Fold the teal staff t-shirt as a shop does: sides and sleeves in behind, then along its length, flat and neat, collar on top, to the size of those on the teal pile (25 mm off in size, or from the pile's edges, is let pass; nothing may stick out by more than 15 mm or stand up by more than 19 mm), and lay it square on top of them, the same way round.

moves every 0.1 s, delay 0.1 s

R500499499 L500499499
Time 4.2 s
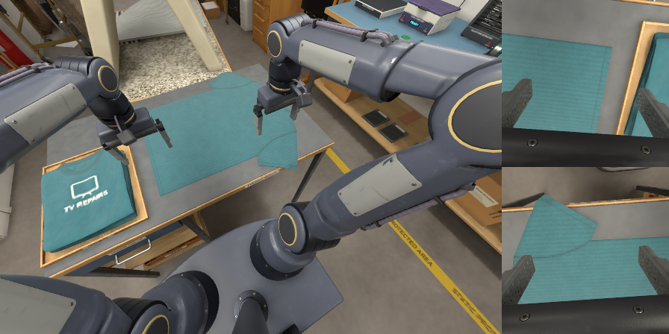C559 R520606347500600500412500452110e561532282 L429612326500600500412500452110e422534250 E471559

E509499
E532497
E565495
E599493
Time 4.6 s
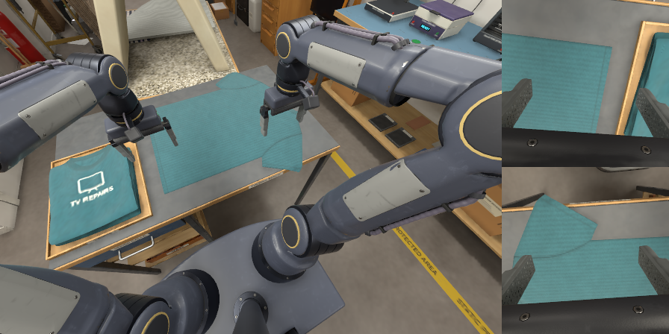C559 R527606346500600500409500458110e564533278 L435612331500600500409500458110e424535255 E475559

E624491
E636490
E632489
E614491
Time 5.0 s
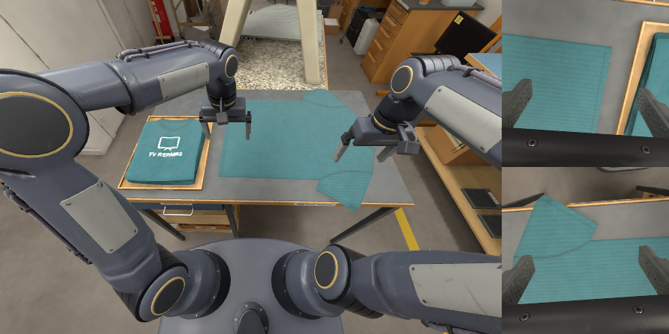C557 R580606318500600500400500508110e579533241 L492612350500600500400500508110e445535290 E504557

E582493
hold
hold
hold
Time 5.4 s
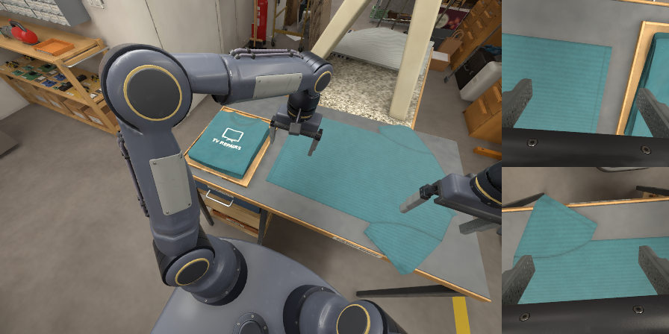C555 R604607285500600500409500541110e577534213 L533613345500600500409500541110e468536305 E524555

hold
hold
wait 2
R500502499500498500500 L499502499500502500500
R502505498500496500495 L498505500500504500495
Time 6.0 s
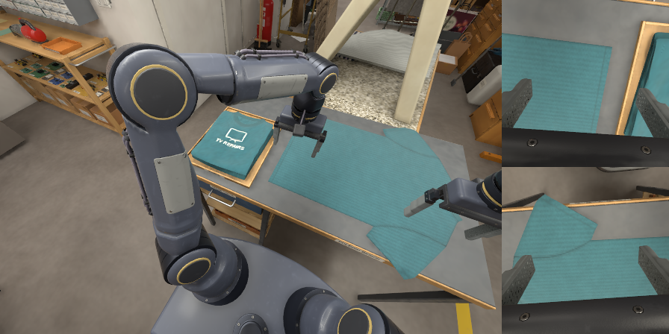C555 R605607284500600500409500542110e577534212 L534613345500600500409500542110e469536305 E525555

R503509497500493500500 L498508500500507500500
R504511497500491500491 L497510500500509500491
R506514497500489500500 L497512501500511500500
R507516497500487500494 L497515502500513500494
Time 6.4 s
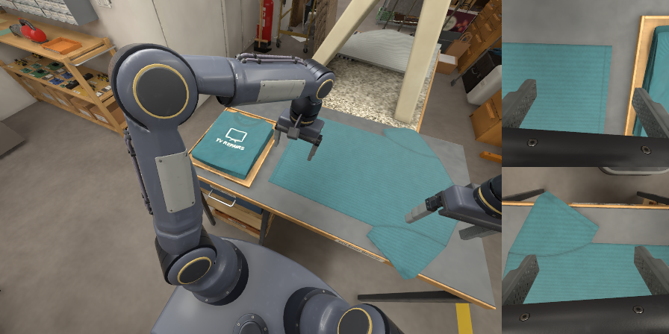C555 R607611283500600500405500532101e578534213 L533617345500600500415500552101e469536306 E525555

R508519497500485500500 L496518502500515500500
R508521496501483500495 L496519502500517499495
R509522496501483499500 L495519501500517499500
R509522496500483499494 L496519501500517500494
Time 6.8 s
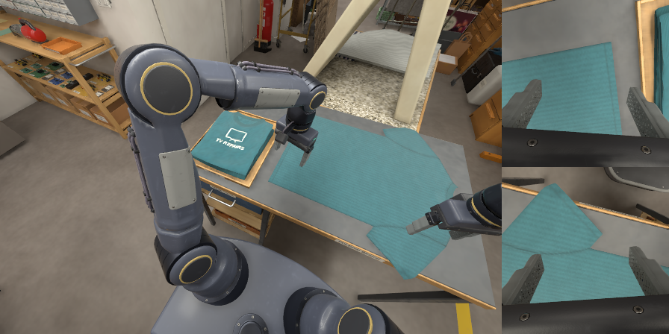C555 R611620282499600500400499509090e579534215 L532625346500600500429501571090e469537309 E525555

R509521496500483500500 L496519502501517500500
R509521496500483500495 L496519502501517500495
R509521496500483500500 L495519502500517500500
R509521496500483500494 L496519502500517500494
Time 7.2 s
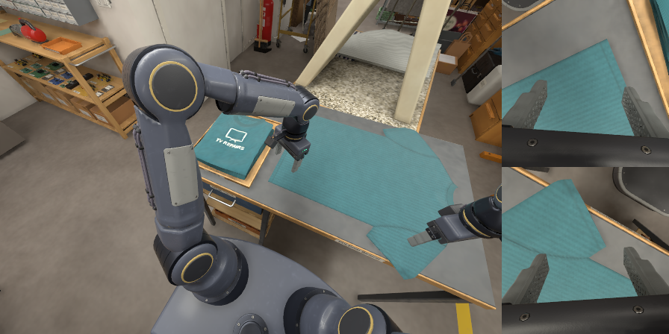C555 R615630281500600500401500484079e583534218 L531633347500600500449500586079e470539312 E525555

R510522496500483500500 L496520502500517500500
R509521496501483499495 L496519502500517500495
R509520496501483499500 L496519502500517500500
R509521496500483500494 L495520501500517500494
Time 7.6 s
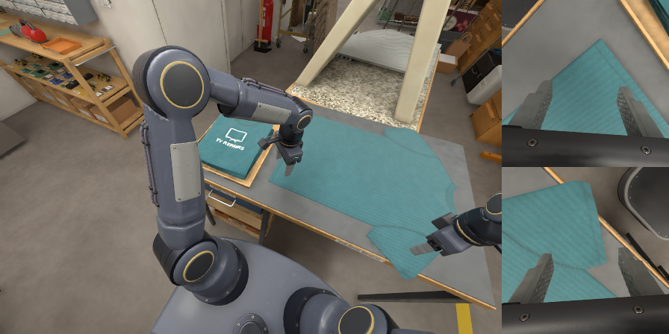C555 R619639279500600500409500459068e587536222 L529642348500600500473500596068e471542316 E525555

R509521497500484500500 L496519502500516499500
R509521496500484499495 L496519502500516499495
R509521496500483500500 L496519502500517500500
R509522496500483500494 L496519502500517500494
